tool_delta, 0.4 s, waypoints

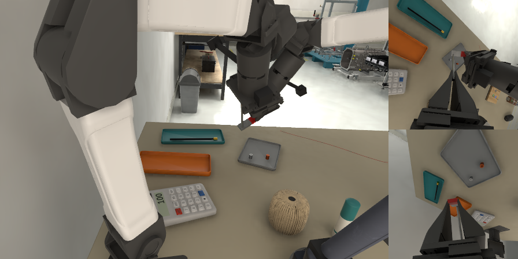R 187 293 649, -44 89 13, 52 37 -77, 19. L 120 209 562, 20 84 51, 89 -37 26, 5. Camera 425, 2 47 88, 100 -3 0

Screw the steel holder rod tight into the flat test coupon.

R500500500500500500490 L502501499499500428517
